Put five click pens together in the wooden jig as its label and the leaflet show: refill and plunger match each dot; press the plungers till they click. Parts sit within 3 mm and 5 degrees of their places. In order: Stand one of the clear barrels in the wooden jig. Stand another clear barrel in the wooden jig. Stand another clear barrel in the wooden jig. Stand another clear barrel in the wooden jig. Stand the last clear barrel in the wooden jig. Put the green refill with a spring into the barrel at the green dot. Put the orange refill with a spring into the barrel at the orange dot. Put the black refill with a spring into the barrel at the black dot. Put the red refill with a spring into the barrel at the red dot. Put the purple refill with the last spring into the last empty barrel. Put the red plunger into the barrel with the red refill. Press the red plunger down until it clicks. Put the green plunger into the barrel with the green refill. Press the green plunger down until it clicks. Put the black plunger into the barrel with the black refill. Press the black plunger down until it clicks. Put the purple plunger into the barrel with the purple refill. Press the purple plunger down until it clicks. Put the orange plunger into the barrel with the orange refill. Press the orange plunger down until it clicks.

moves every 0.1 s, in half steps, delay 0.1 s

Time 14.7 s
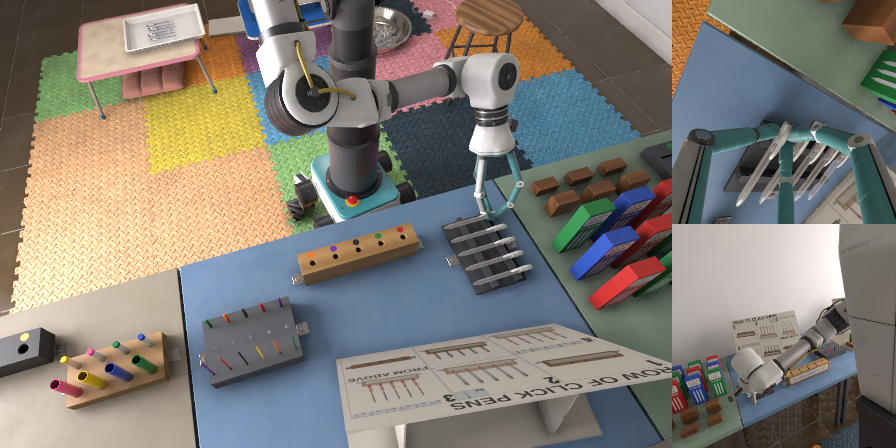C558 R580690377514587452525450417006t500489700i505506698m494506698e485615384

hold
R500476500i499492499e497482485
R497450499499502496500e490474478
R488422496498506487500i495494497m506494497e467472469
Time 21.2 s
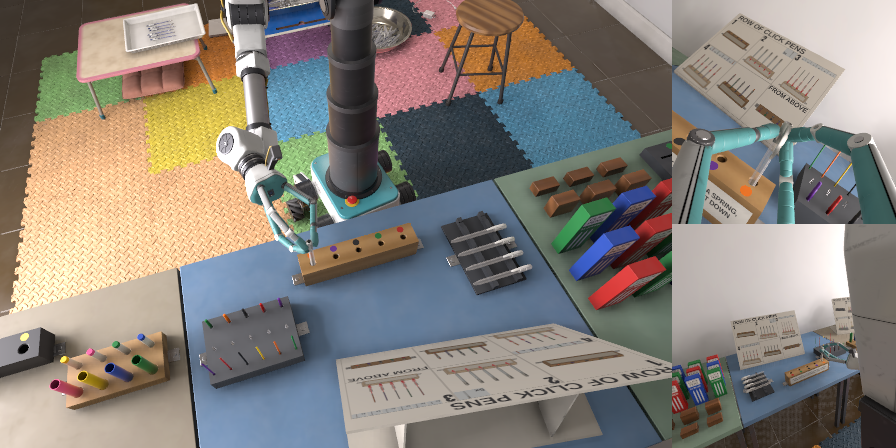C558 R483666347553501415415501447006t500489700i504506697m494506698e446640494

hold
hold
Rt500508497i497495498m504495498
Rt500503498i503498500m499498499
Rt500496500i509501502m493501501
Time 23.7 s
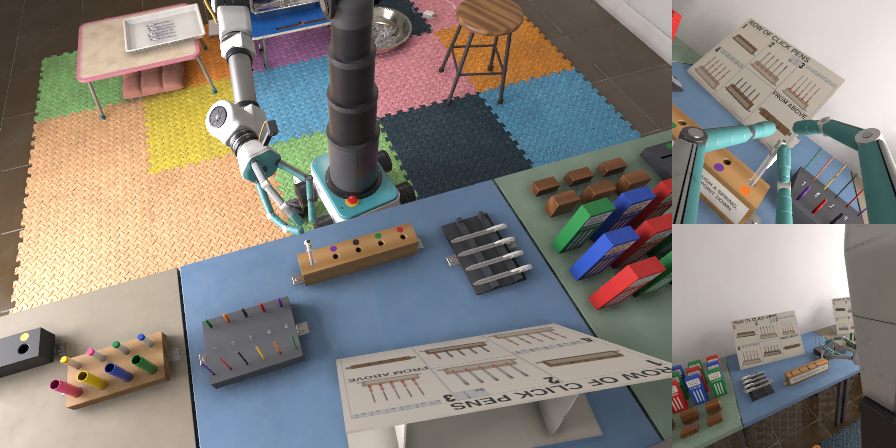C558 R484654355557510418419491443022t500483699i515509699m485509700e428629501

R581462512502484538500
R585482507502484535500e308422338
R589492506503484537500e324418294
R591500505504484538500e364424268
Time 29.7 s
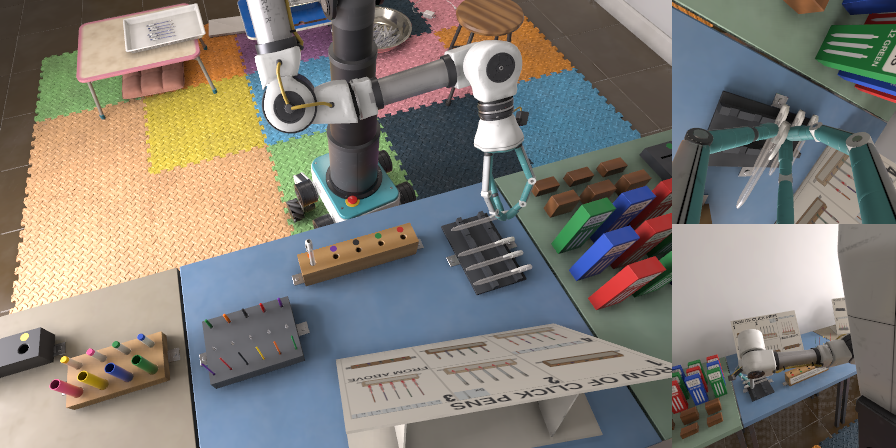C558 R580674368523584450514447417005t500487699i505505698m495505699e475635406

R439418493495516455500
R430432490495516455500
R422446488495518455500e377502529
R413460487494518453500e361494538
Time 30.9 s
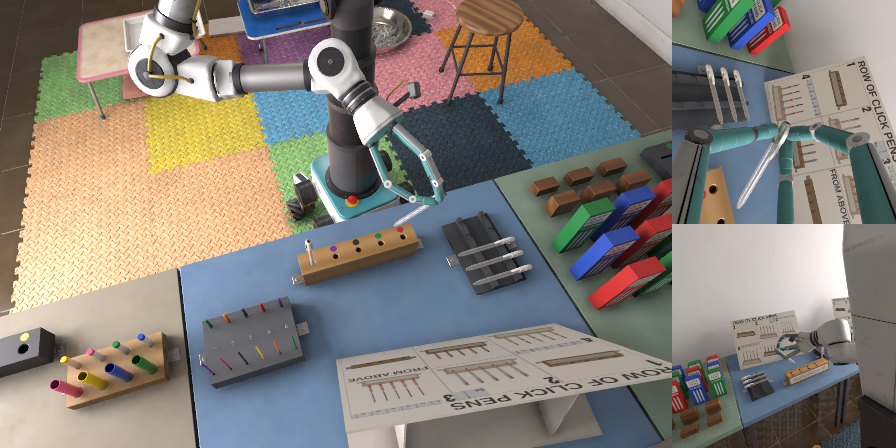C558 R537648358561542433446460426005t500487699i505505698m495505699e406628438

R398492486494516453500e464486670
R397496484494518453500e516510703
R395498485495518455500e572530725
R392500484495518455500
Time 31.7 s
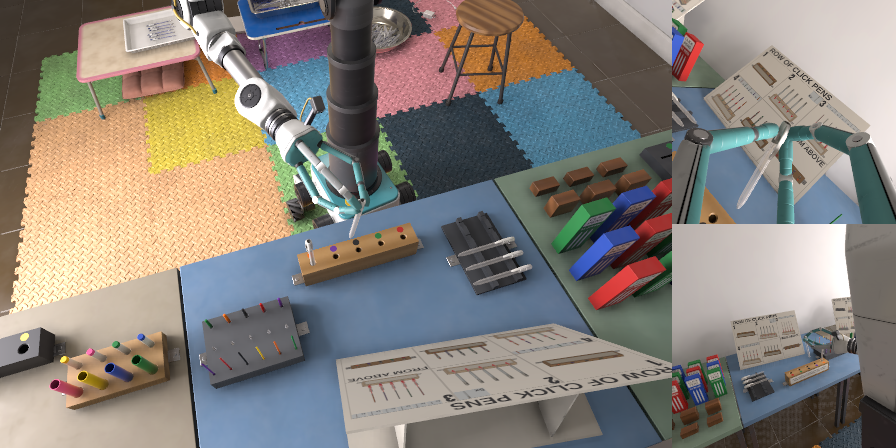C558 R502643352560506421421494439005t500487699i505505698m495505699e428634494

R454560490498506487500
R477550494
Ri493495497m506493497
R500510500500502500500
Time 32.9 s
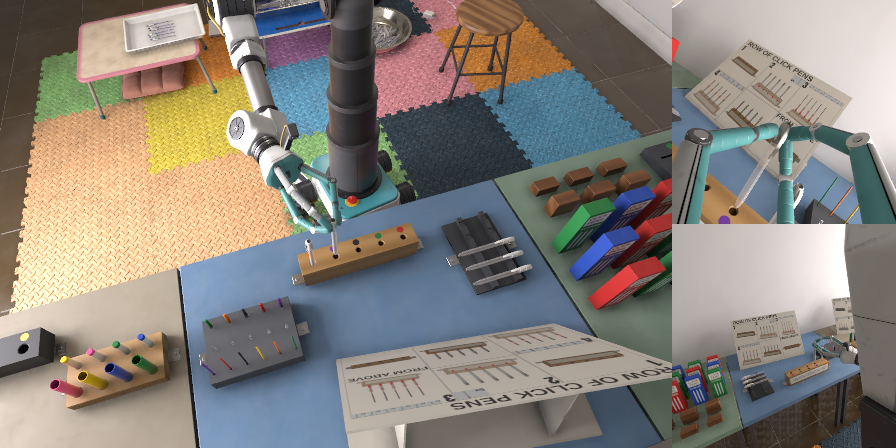C558 R494655350557497418418500443005t500487699i505505698m495505699e441637496

R500560500e520510491
R501556502e516508491
R503544501e507506493
R500526500501500502500e499502496
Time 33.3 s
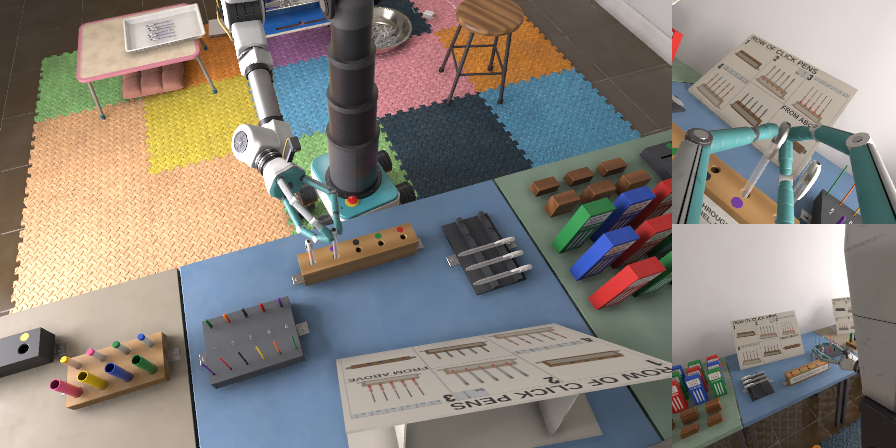C558 R494664350557497418418500443005t500487699i505505698m495505699e445639494

hold
hold
hold
hold
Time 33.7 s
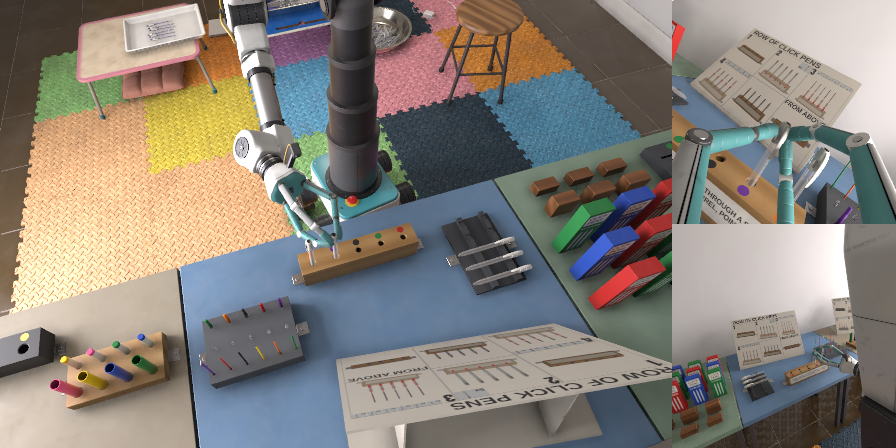C558 R494666350557497418418500443005t500487699i505505698m495505699e445639494

R503502501t500504499i497497499m504497499
Rt500499500i500500501m500500501
Ri501500500m499500500
Rt500499499i501501499m499500499
R501502502t500499500i502501499m498501499
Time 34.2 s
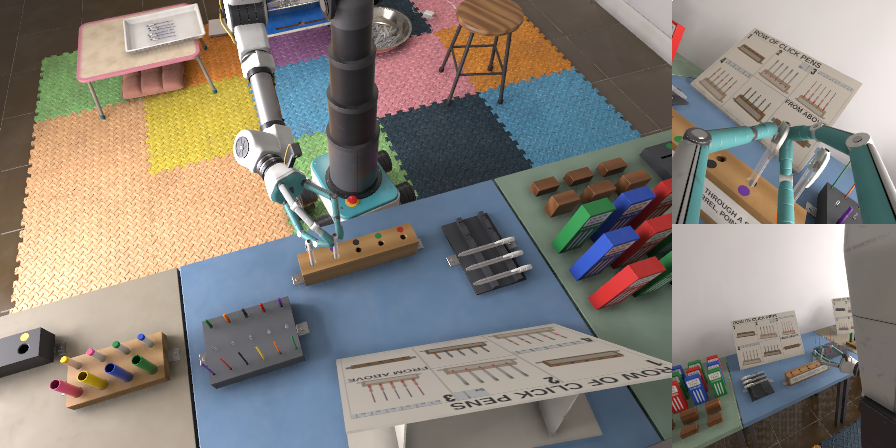C558 R494666350557497418418500443009t500485699i506506698m494506699e445639494

Rt500498500i503501500m497501500
Rt500496500i506502500m493503500
Rt500498500i506502501m494502501
Ri505501501m495501501
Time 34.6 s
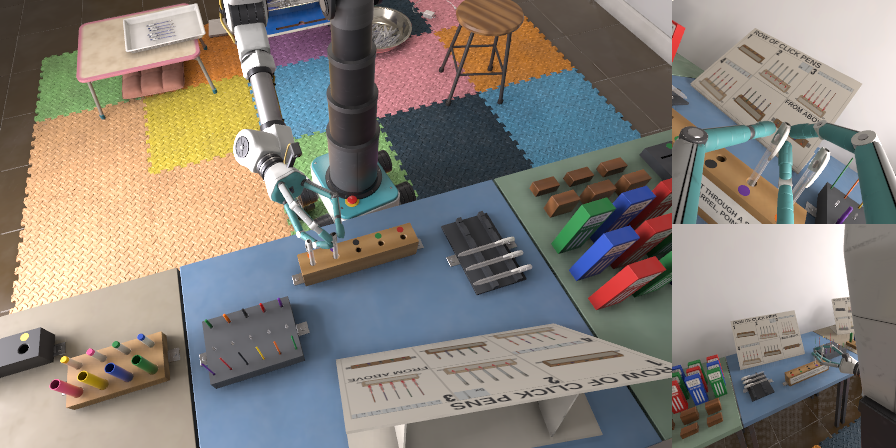C558 R494666350557497418418500443019t500482699i512508698m488509699e445639494

Rt500501500
hold
hold
hold
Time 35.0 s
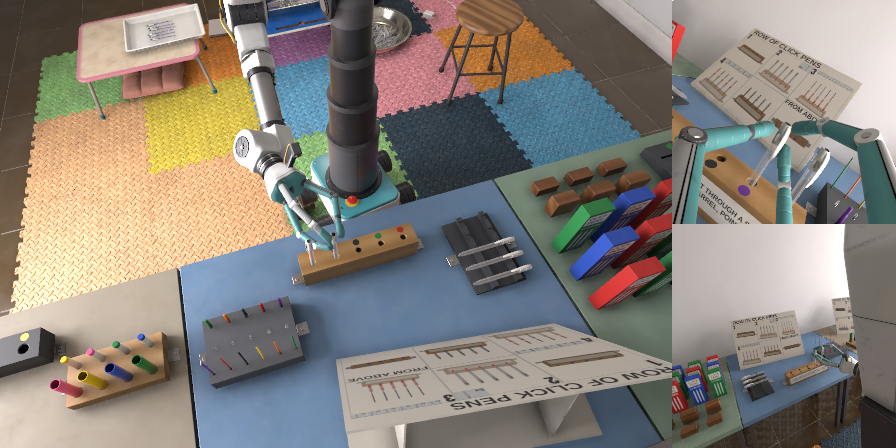C558 R494666350557497418418500443021t500482699i514508699m486508700e445639494

hold
R489492520
R477478538499498503500
R484450547501496512500
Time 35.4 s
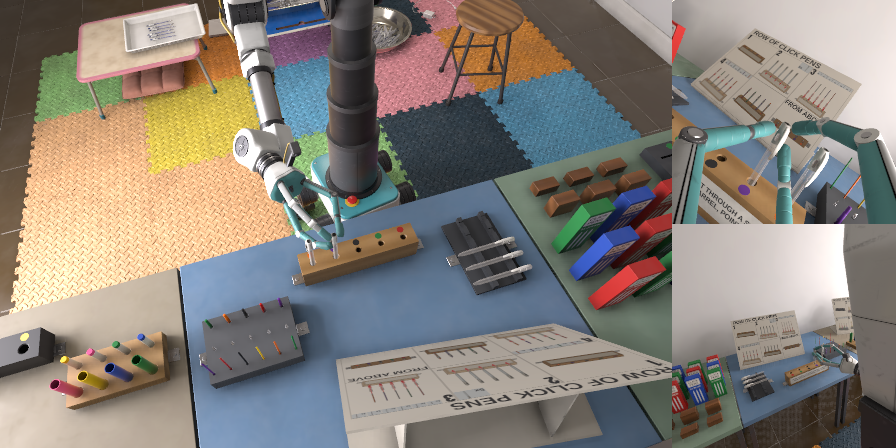C558 R493665352557498418418500442021t500482699i514508699m486508700e444638496

R502424542500492522500i501500500
R532414529503488532500
R553418517503486539500
R571440507503484544500
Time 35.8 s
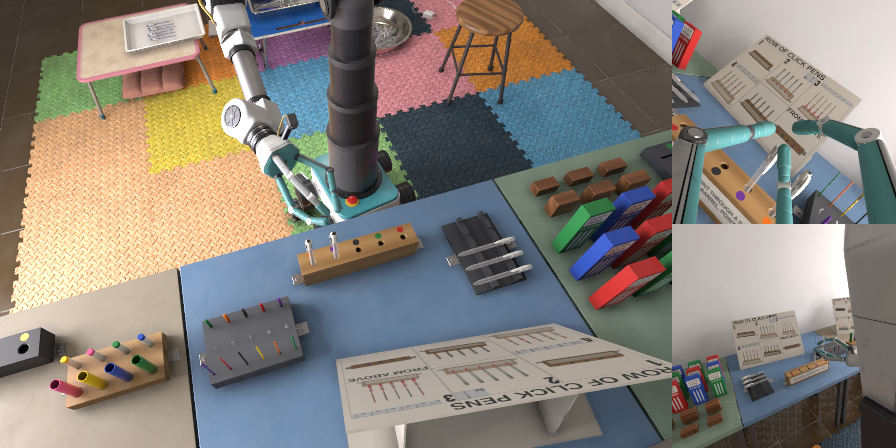C558 R496653358562509422423488438022t500483699i515508699m486508700e427630500

R580462503502484542500
R589482499502484542500e330444313
R595494497502484542500e359446274
R597502496503484547500e397448248
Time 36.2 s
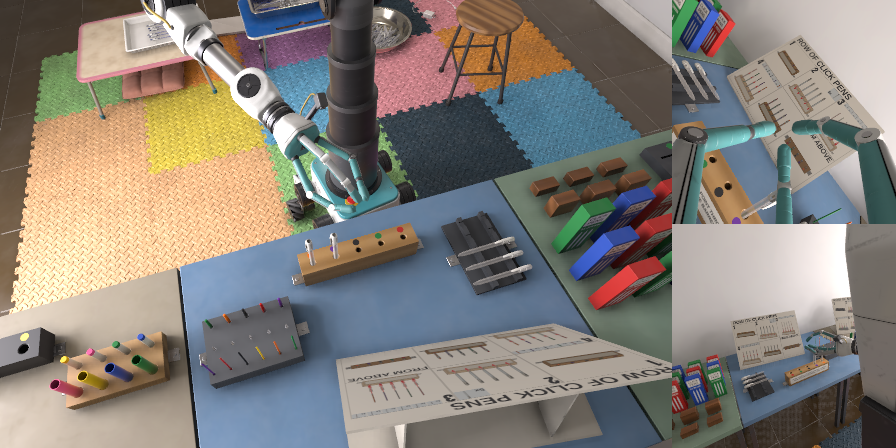C558 R511648359564525428433471431022t500483699i515508699m486508700e401623474

R595510497504486548500e447458250
R594514499505486550500e494476273
R596516502505486550500
R598520505505484550500
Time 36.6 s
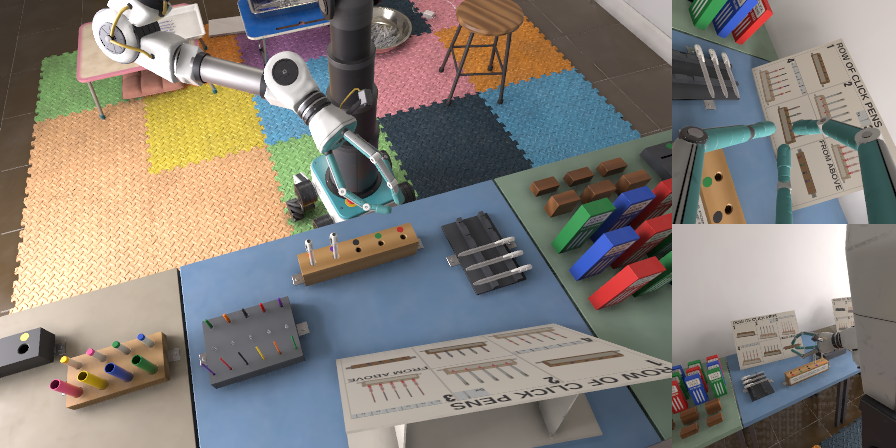C558 R526650358560543433449456426022t500483699i515508699m486508700e399621438

R604524511505482550500
R607530514507482549500e621544387
R610532519507482549500e639544399
R611536520507482549500e651540413
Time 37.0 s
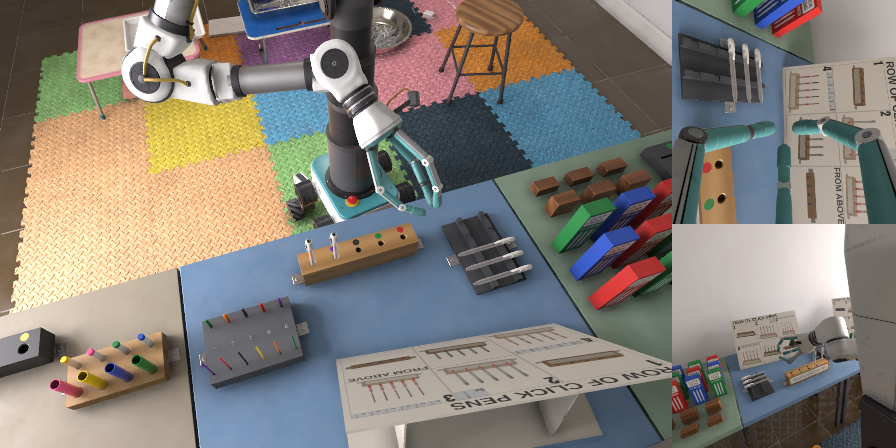C558 R543656360552561440470447421022t500483699i515508699m486508700e419630419

R612538522506484547500e662536425
R612540522506484547500e667526436
R614540521506484547500e670516444
R614542521506484547500e672504454
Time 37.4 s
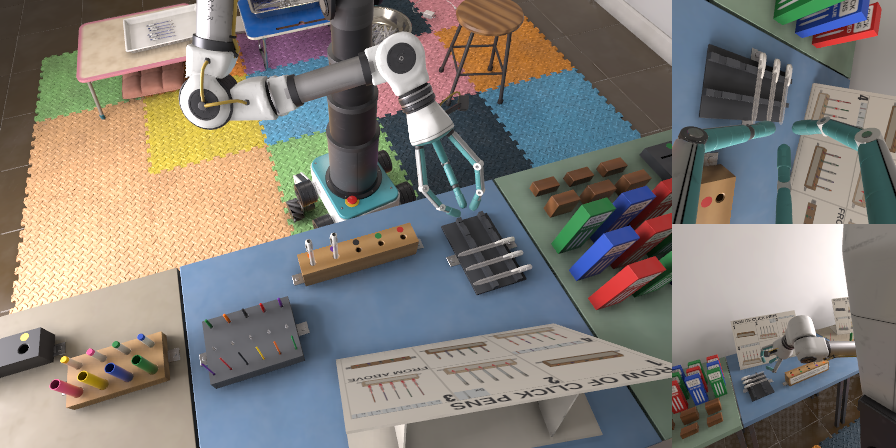C558 R561664364539575446493444418022t500483699i515508699m486508700e446635409

R614544521505484545500e671494462
R606550517503486544500e658484471
R593558509504486541500
R573566496504488534500
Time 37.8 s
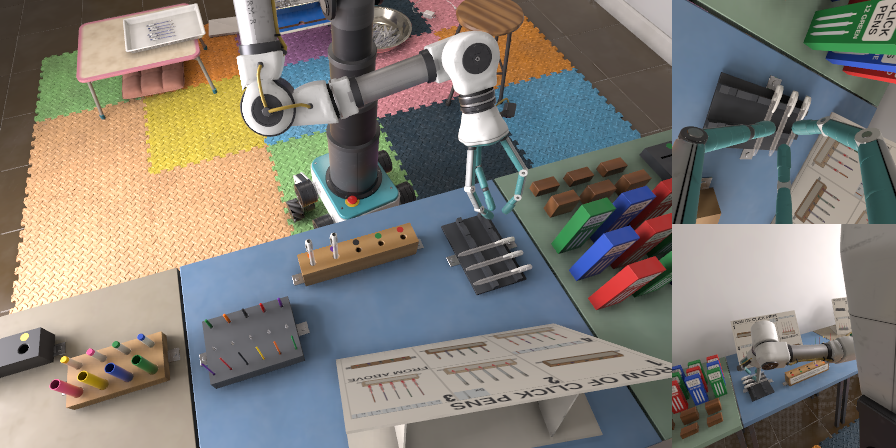C558 R578672366522584450514447417022t500483699i515508699m486508700e474634404

R551572486503490525500
R530558487501494516500
R514534493
hold
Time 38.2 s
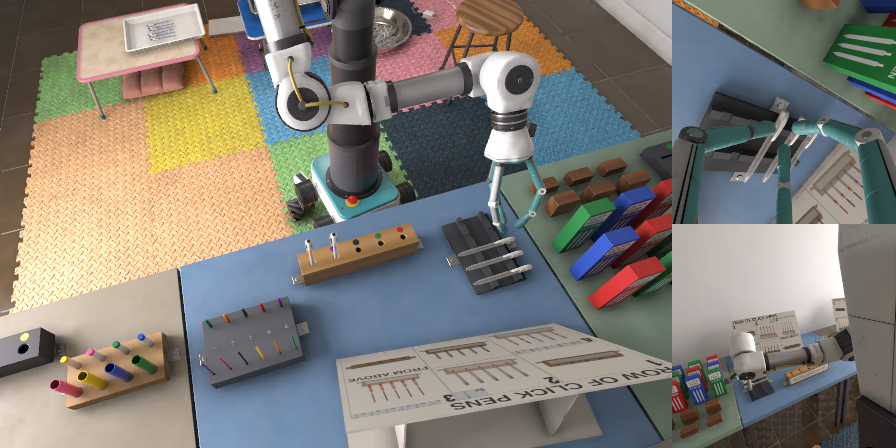C558 R584682364514587452524450417022t500483699i515508699m486508700e484632404

hold
hold
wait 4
R504516495
R505530487
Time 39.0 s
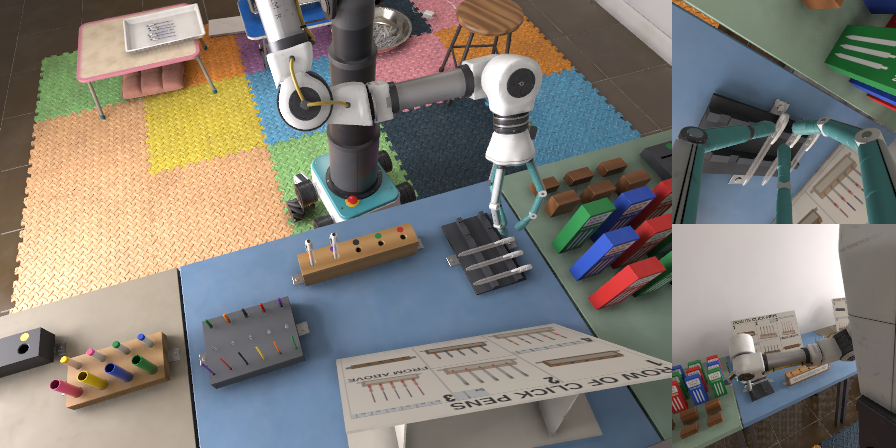C558 R584683364514587452524450417022t500483699i515508699m486508700e484632404

R506536484
R507532485
R505526489
R505522489
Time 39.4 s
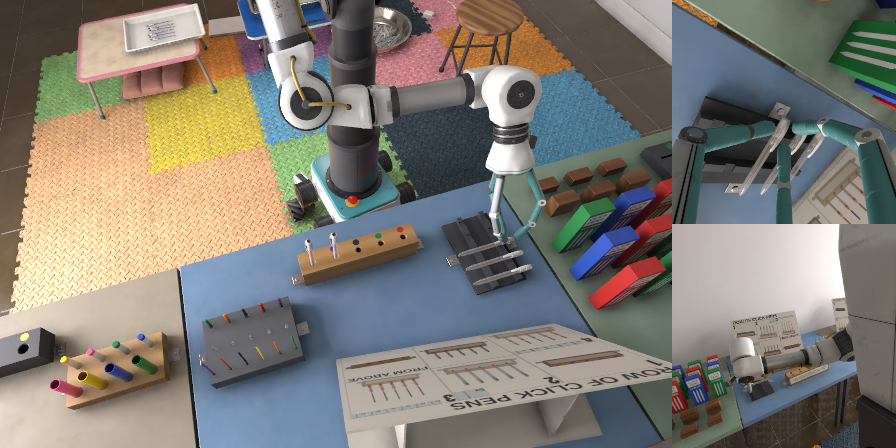C558 R585688362514587452524450417022t500483699i515508699m486508700e485632404

R503516493
hold
hold
Rt500502500i498499500m503498500
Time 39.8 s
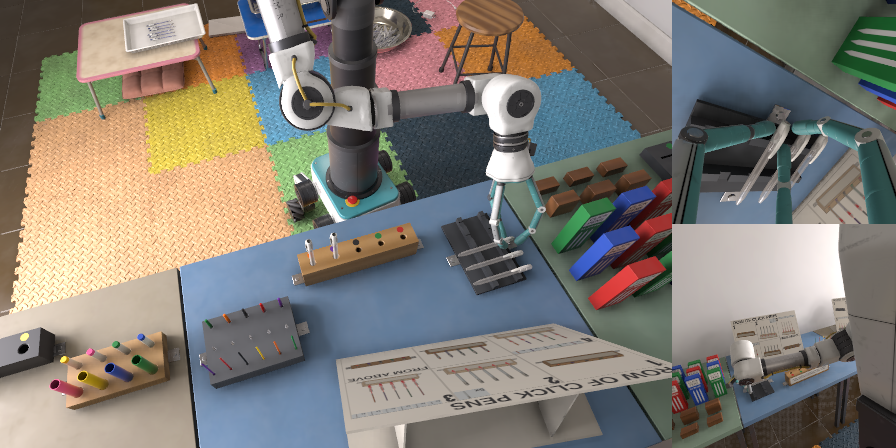C558 R585690360514587452524450417022t500483699i515508699m486508700e485632404

Rt500505500i496498500m505497500
hold
Rt500505500i496498500m505496499
Rt500499500i496498500m505496499
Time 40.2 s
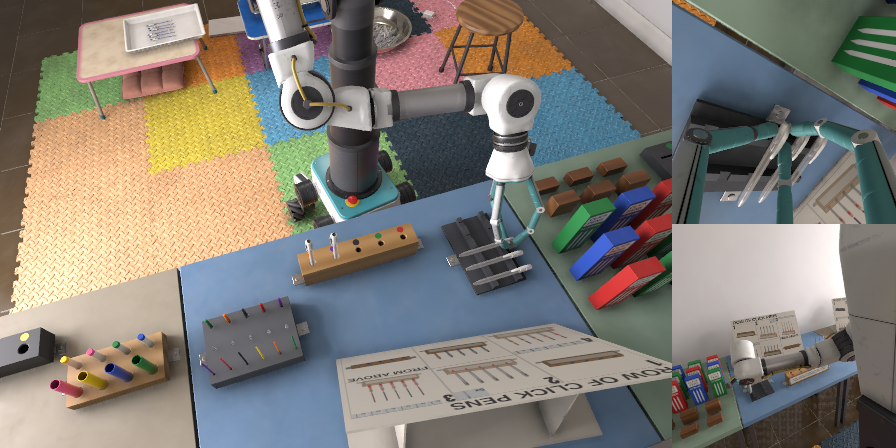C558 R585690360514587452524450417014t500487700i512507699m489508700e485632404

Rt500499500i501500500
Rm504496500
Rt500505499i496497499m502497499
Rt500509497i490494496m507495496
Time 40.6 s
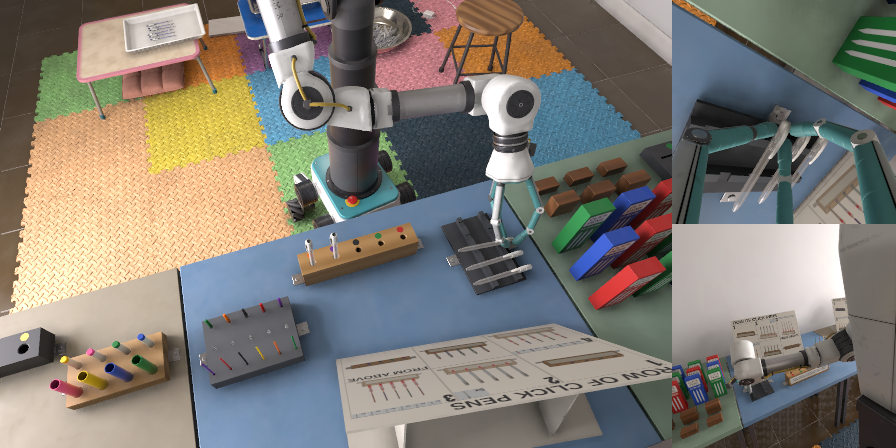C558 R585690360514587452524450417011t500486700i511506699m493505700e485632404

Rt500510497i488493496m509494495
hold
Rt500509497i494494498
hold
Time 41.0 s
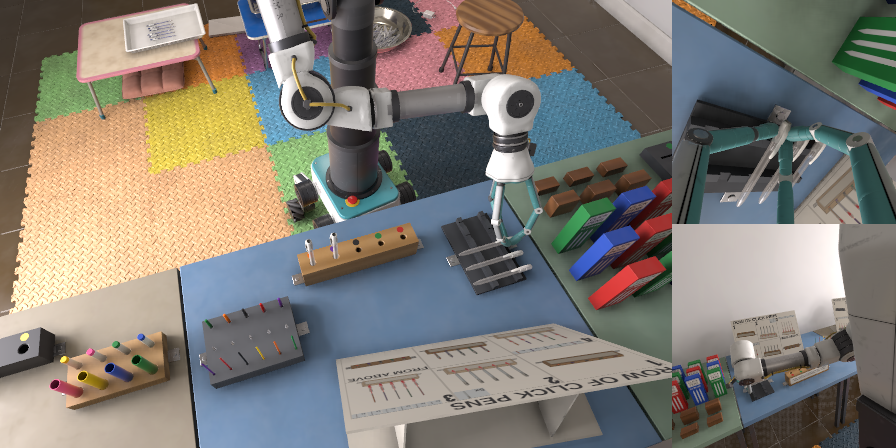C558 R585690360514587452524450417005t500487699i505505698m495505698e485632404

hold
R501474502499500498500e496492483
R497448502499502496500e491490480
R488418501500506486500e468494478
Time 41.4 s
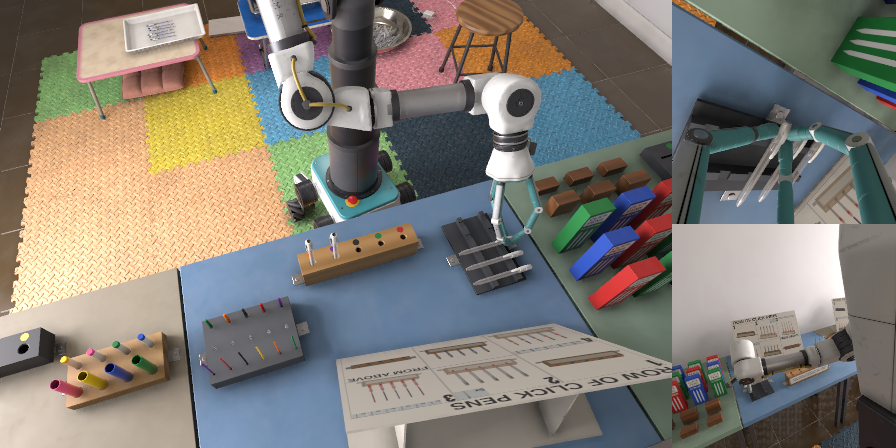C558 R585687360515586452524450417005t500488699i505505698m495505698e484632403

R477406501499510474500i494495497e447500486
R466400499498512462500
R458400500498514458500
R450408498498514455500
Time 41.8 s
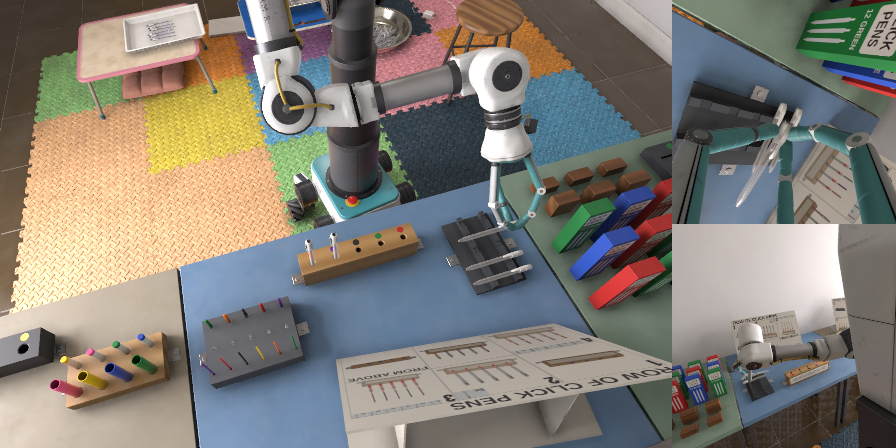C558 R581670360527582450509446416004t500488699i505505698m495505698e473633402

R444418500497516453500
R436434498497516453500e391512522
R430446500495516455500e382508530
R423458497495516455500e374504539
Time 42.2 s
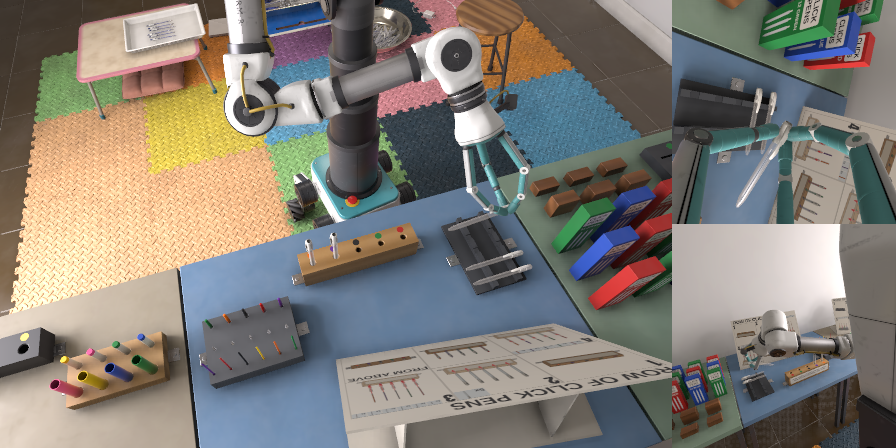C558 R572657359544572446487446417004t500488699i505505698m495505698e455636406

R418468498497516453500e367500553
R411476498497516453500e362494564
R408484498497516453500e359486573
R406488497494516453500e363478583
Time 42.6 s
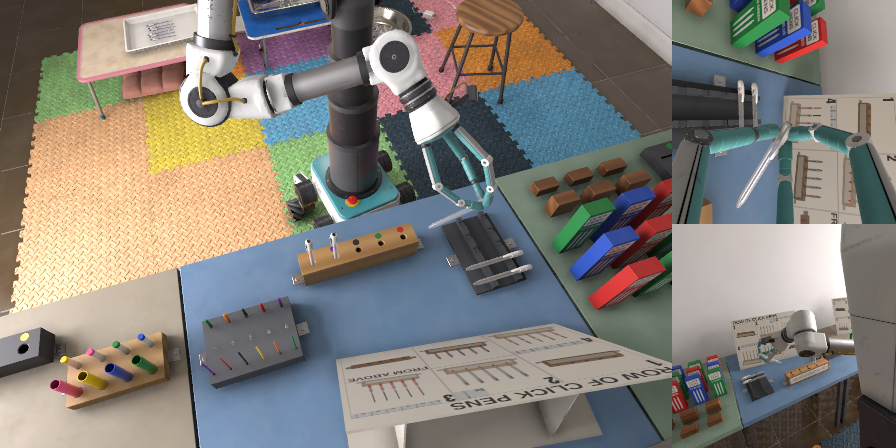C558 R558651358556558441465452420004t500488699i505505698m495505698e433635417

R407490499494516453500e371474594
R407490499494514453500e384472607
R407490499496514452500e401474621
R407492499497514453500
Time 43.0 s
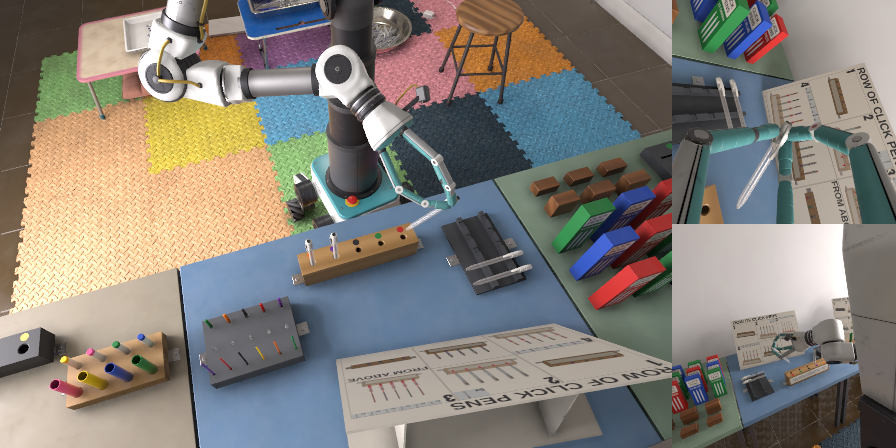C558 R543647356564540435446463424004t500488699i505505698m495504698e413632435

R407494499497516453500
R407494499495516455500
R407496499494516453500
R406498497495516455500
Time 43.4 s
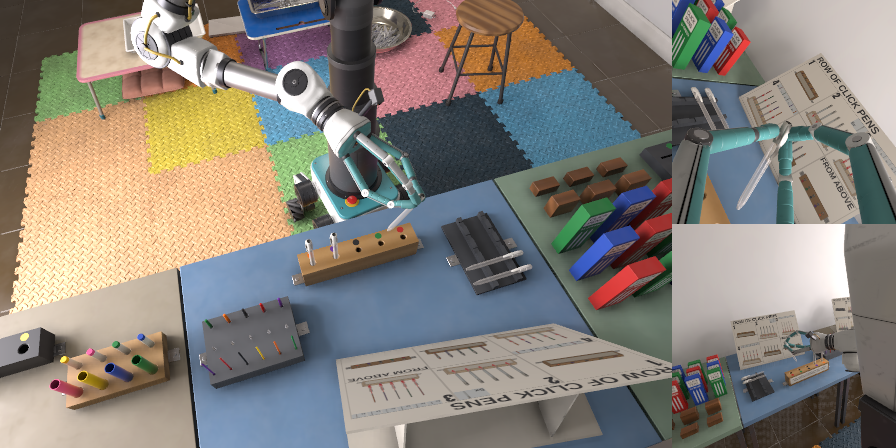C558 R529644356567524430434476429004t500488699i505505698m495504698e408631455

R406500497497518453500
R407512496498516458500
R414526496497516463500
R433548495497510475500i494494497
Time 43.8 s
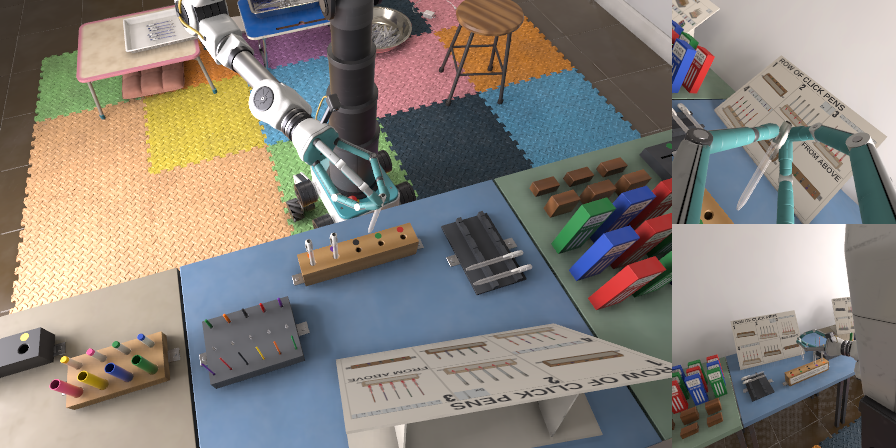C558 R513643354564507424424494435005t500488699i505505698m495505698e422634486

R457560493497506485500e562510533
R478550496
R492530496499502498500
R500510500
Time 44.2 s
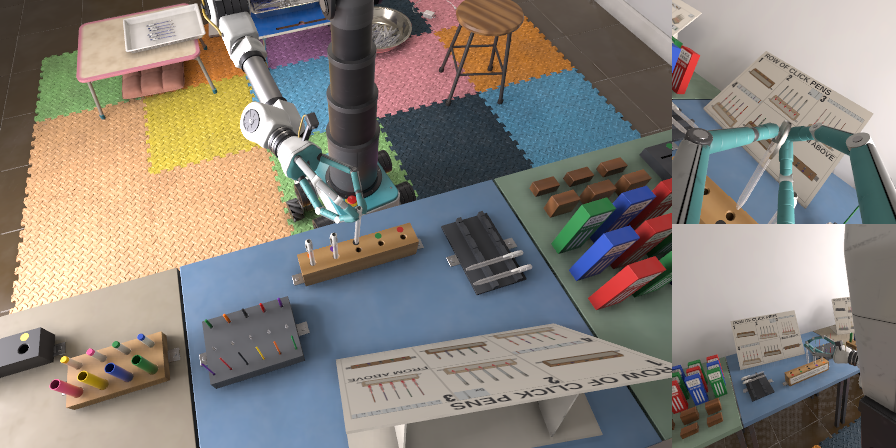C558 R506651354562500422422500438005t500487699i505505698m496505698e435636495

hold
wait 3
R502502499
hold
hold
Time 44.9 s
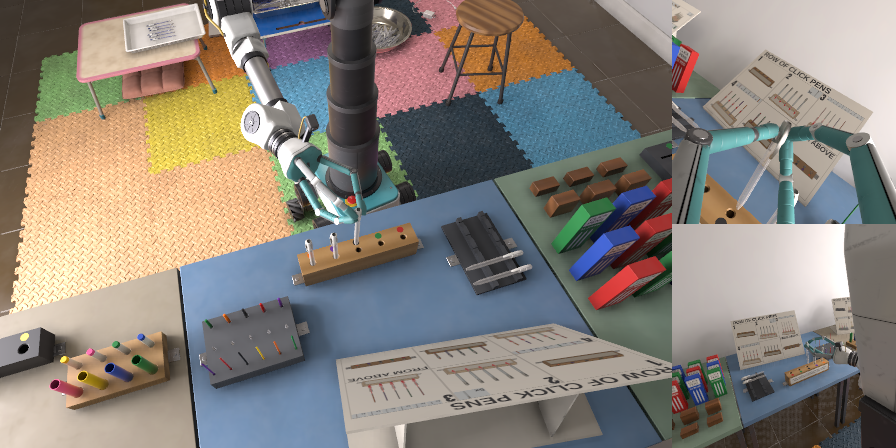C558 R505652353562500421421500438005t500487699i505505698m496505698e436636495

R503516501499500496500
R504526502498500494500
R504536502498500494500i495493497m506493497
R503540501
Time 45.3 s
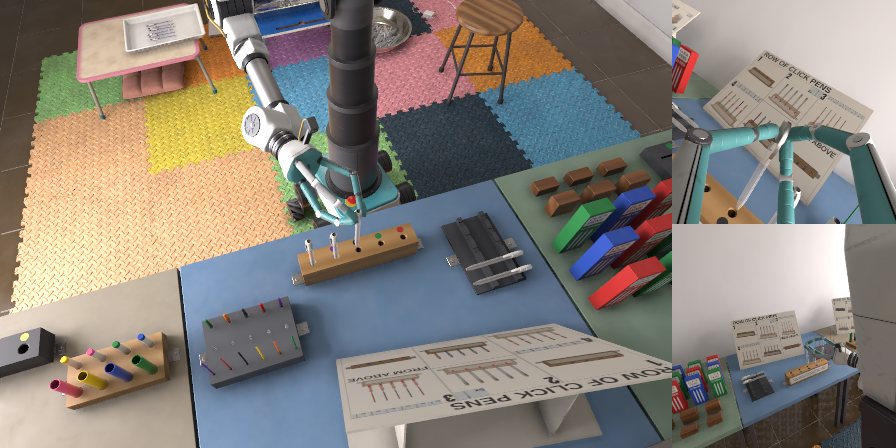C558 R506654353562498421421501438005t500487699i505505698m496505698e439637495

R503552501
R503560501
R503558501
R501546502
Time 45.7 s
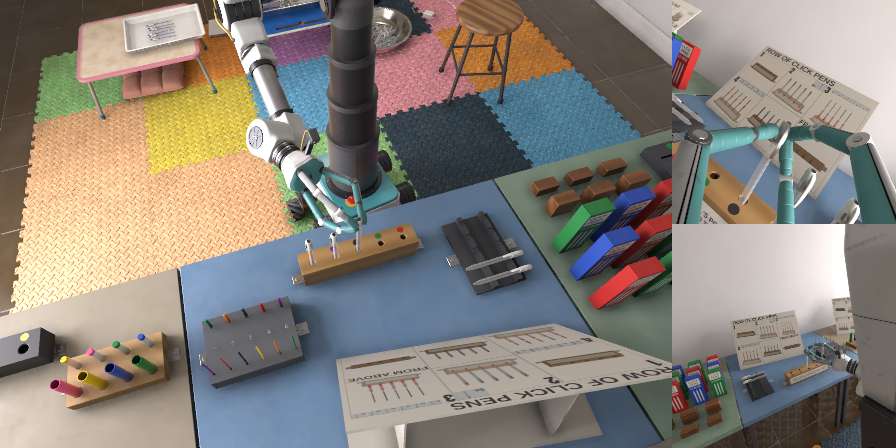C558 R506662353562497421421502438005t500487699i505505698m496505698e443639494

R501528502
hold
hold
hold
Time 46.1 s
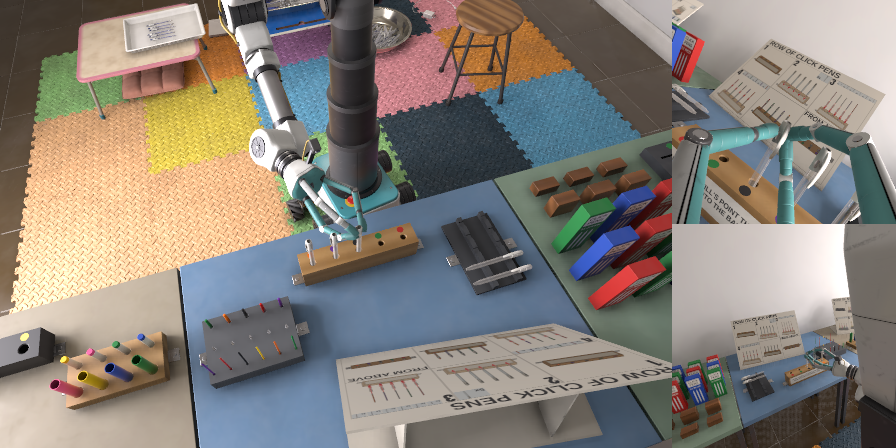C558 R506666353562497421421502438005t500487699i505505698m496505698e445639493

Rt500507498i496495498m504495498
Rt500502499i499498499m501498499
Rt500499500i501500500m499500500
Rt500499500i501501500m499501500
Rt500499500i502501500m498501500
Rt500498500i502501500m498501500
